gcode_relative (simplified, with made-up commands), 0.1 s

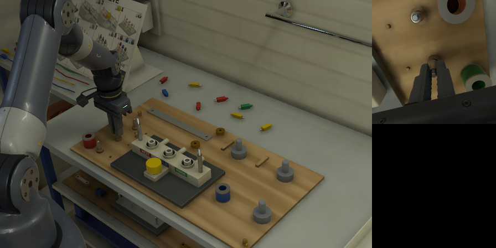R 484 308 803, 1 1 -100, -15 99 1, 11. Base. Camera -160 -925 1768, 48 66 -57, 78 -62 -7

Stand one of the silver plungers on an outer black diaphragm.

G91 G1 X1.1 Y-6.8 Z16.9 A0.0 B0.0 C0.0 S8.1
